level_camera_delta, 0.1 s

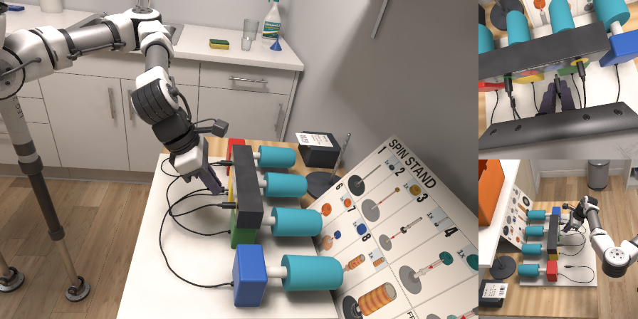R 1 418 494, 54 84 4, 7 0 -100, 11. Camera 553, 7 57 82, 99 -13 0

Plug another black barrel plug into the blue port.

R508499501500500500489
